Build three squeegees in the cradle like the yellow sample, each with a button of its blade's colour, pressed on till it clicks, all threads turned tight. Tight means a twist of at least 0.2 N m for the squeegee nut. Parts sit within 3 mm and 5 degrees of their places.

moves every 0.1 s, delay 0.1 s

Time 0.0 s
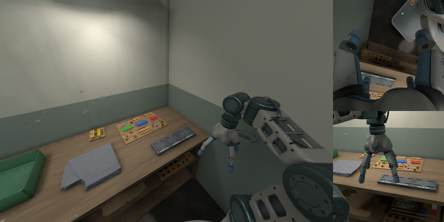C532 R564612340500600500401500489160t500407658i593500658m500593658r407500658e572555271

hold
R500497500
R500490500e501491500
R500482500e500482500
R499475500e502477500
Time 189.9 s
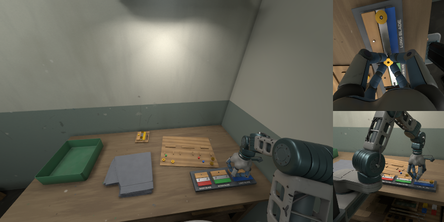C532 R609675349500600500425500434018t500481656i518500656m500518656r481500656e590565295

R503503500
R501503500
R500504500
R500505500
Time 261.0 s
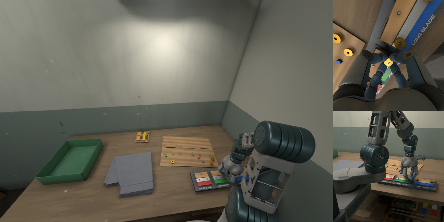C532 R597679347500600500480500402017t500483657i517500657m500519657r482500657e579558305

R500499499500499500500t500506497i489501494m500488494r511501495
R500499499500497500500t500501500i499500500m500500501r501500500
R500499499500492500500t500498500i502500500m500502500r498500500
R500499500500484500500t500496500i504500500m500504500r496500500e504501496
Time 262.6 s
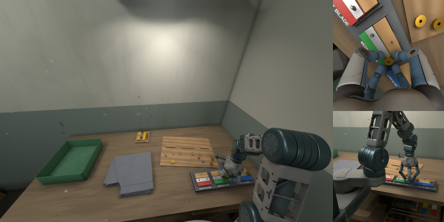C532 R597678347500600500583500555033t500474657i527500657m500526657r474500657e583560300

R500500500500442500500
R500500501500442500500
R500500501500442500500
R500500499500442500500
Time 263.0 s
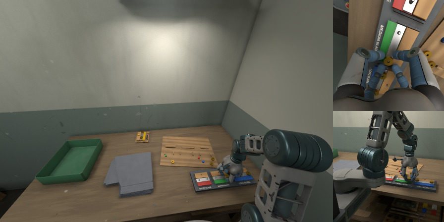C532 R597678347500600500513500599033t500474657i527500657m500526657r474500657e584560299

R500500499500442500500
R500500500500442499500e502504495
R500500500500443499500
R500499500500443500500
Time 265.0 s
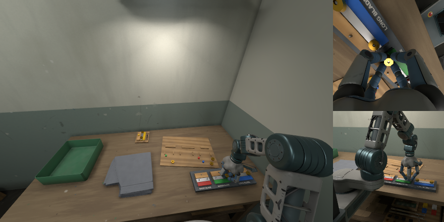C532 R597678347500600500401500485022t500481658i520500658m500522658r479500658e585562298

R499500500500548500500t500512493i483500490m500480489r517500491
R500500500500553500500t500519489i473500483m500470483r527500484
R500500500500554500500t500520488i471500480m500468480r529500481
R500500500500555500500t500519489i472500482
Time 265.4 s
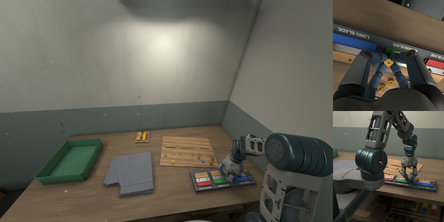C532 R597679347500600500417500556018t500483656i517500656m500521657r480500657e585561298

R500500500500555500500t500518490m500468480
R500501500500554500500r529500482
R500500501500554500500m500469481
R501500500500555500500e500501500
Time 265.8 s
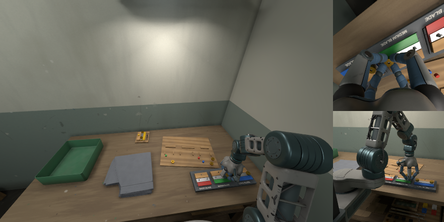C532 R597679347500600500483500598018t500484656i517500656m500521657r481500657e584560299

R501500500500555500500
R501500500500555500500t500517491m500468480r529501482
R501500500500554501500
R501500500500554500500i474501484r529501482
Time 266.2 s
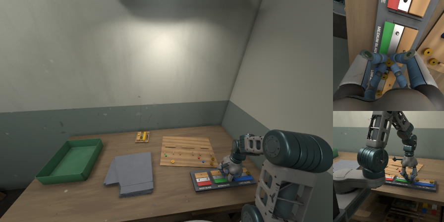C532 R597678347500600500559500581018t500484656i517500656m500521657r481500657e584560299

R502500500500555500500
R501500500500555500500i474501483m499467479r529501481
R501500500500555500500i474501483m499467479r529501481
R502500500500555500500i474501483m499467479r529501481e500500502
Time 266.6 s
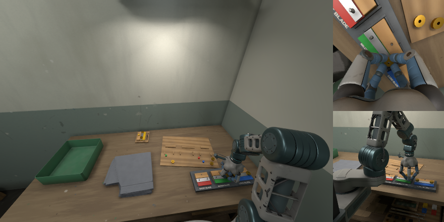C532 R596678347500600500599500514018t500484656i517500656m500521657r481500657e582559301

R502500499500554500500i474502483m499467479r529501481
R502500499500554500500i474502483m499467479r529502482
R501501499500555500500i473502483m499467479r529502482
R501500499500555500500i473502484m499468480r529502482
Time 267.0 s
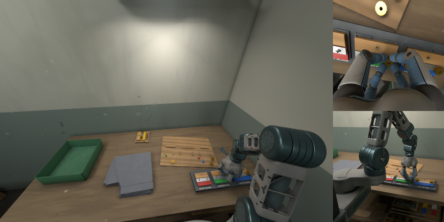C532 R597679347500600500585500447018t500484656i517500656m500520657r481500657e582559302

R501500498500551500500i474502484m499468480r529502482
R501500499499533500500i474502484m499468480r529502482
R501500499499513500500i474502484m499468480r529502482
Rt500516491i474502483m499468479r529502481
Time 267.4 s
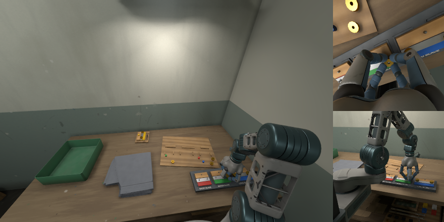C532 R597679347500600500541500409018t500484656i517500656m500521658r481500657e580558303

Ri474502484m499467479r529502481
Ri474502484m499467480r530502481
Rt500508496i486501493m499482491r516501492
R501500498t500500501i501500500m500500499r501500500
Rt500498500i502500500m500502500r498500500
Rt500496500i504500500m500504500r496500500
Rt500489500i510500500m500510500r490500500
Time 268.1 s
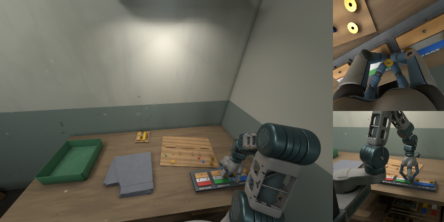C532 R597678347500600500541500409023t500481657i520500657m500523658r478500657e580558303

Rt500483500i516500500m500512500r485500500
Rt500485500i513500501m500509500r490500500
Rt500493501i507500501
Rt500499501
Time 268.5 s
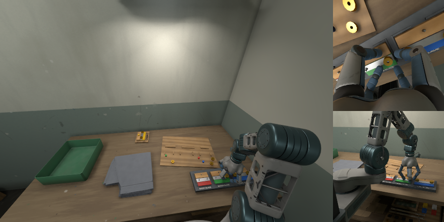C532 R597679347500600500541500409051t500464657i534500657m500534658r466500657e580558303

hold
Rt500501500
hold
R500498500
R500496500
R500494500
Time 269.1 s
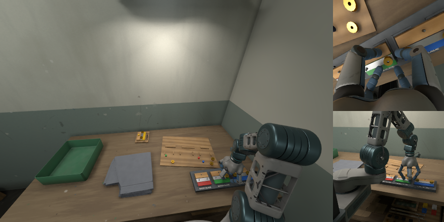C532 R597678347500600500541500409051t500465658i534500658m500535658r466500657e580558303

R500492500
R500493500
R500496500
hold
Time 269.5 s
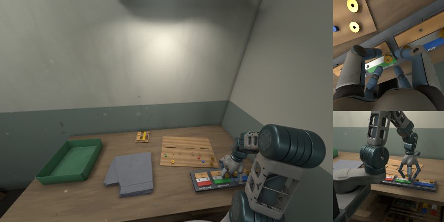C532 R597675347500600500541500409051t500465658i534500658m500535658r466500657e579557301

hold
R500500500500489500500t500505500i495500500m500494500r504500500e503501497
R500500500500476500500
R500500500500464500500t500505500i495500500m500494500r504500500
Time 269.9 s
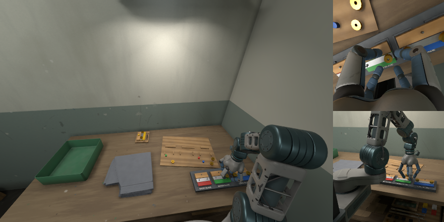C532 R597675347500600500555500417043t500469658i531500658m500531658r468500657e580557300

R499500500500456500500t500505500i495500500m500495500r504500501
R500500500500452500500r504500500
R500500500501451500500t500506498i492500497m500491497r508500498
R500500500500450500500t500501500i499500500m500499500r502500500
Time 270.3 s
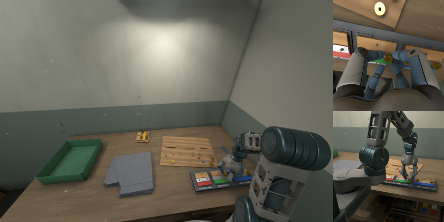C532 R597675347500600500592500462034t500473658i527500658m500527658r472500658e581558300

R500500500500450500500m500501500
R500500500500451500500
R500500500500454500500
R500500500500471500500
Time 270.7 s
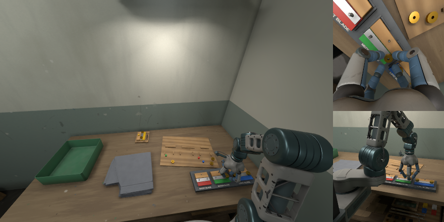C532 R597675347500600500592500540033t500474658i526500657m500526657r474500658e582558298

R500500500500489500500
hold
hold
R500502500e503502499
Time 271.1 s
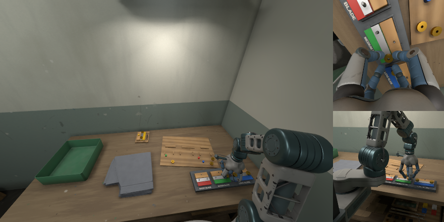C532 R597675347500600500587500549033t500474658i526500658m500526658r473500658e582558298

R500504500
R500505499
R500506501
R500506501
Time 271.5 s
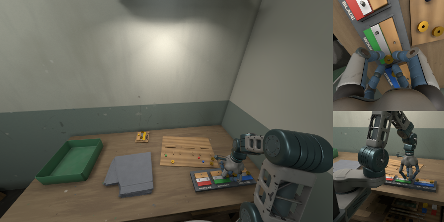C532 R597677347500600500587500549033t500474658i526500658m500526658r473500658e583559299

R500504500
hold
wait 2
Rt500505500i495500500m500495500r505500500
R500500500500501500500
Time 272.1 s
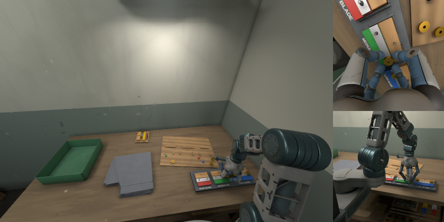C532 R597678347500600500587500549033t500474658i526500658m500526658r473500658e583560300

Rt500506500i495500500m500495500r506500500
R500500500500502500500t500506500i495500500m500495500r506500500
R500500500500505500500t500501500i495500500m500495500r506500500
R500500500500508500500t500502499i498500499m500499499r502500499
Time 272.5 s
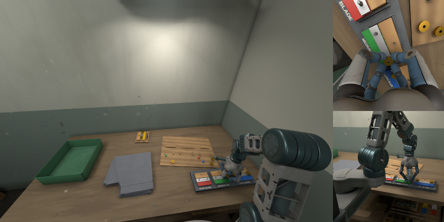C532 R597678347500600500588500547023t500479658i521500658m500521658r479500658e583560300

R500501500500514500500t500509495i487500493m500488493r513500493
R500501500500521500500t500517491i476500486m500477486r524500486
R500500500500530500500t500522488i469500480m500470481r531500480
R500500500500535500500i470500481m500471482r529500481
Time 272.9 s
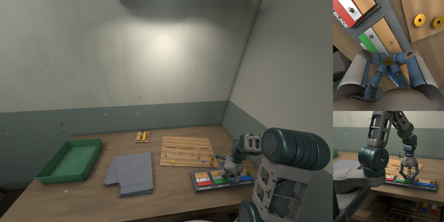C532 R597679347500600500596500528019t500481657i520500657m500519657r481500657e583559301

R500500500500534500500t500519489r528500482
R501500500500530500500
R501500500500528500500
R501500500500528500500
